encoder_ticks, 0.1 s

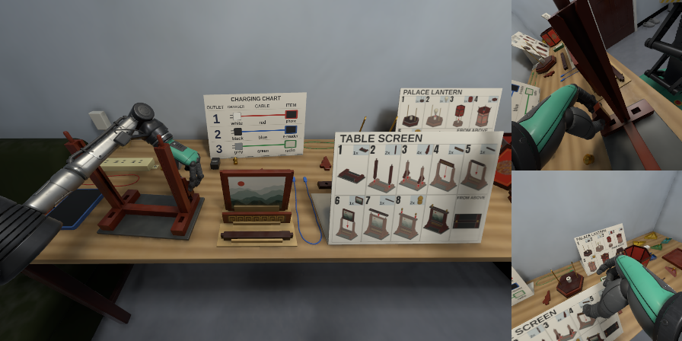R joints 60 51 24 90 44 -105 40, 504 -541 1191, 47 44 -77, 70 -71 2, 47, tips 15 4 124, 15 88 125, 6 44 74, -10 40 66, -22 39 60. L joints 74 33 -48 58 97 -101 -69, 556 201 895, -20 0 -98, 8 100 -2, 7, tips 16 -33 124, 25 -54 126, 7 -55 125, -10 -43 56, -22 -42 51. Torso joints 215. Base. Head 0 30. Camera 160 0 1275, 78 0 -63, 0 -100 0
2735,2624,2320,3073,2553,848,2502,47,15,4,124,15,88,125,6,44,74,-10,40,66,-22,39,60,2890,2418,1501,2705,3154,897,1265,7,16,-33,124,25,-54,126,7,-55,125,-10,-43,56,-22,-42,51,215,0,0,2048,2048,2390

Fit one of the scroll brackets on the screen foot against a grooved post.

2735,2624,2320,3073,2552,848,2502,47,15,5,124,15,88,125,6,44,74,-10,40,66,-21,39,59,2890,2423,1493,2709,3162,901,1267,0,19,-51,117,21,-43,121,6,-46,121,-10,-43,55,-21,-42,51,215,0,0,2048,2047,2390
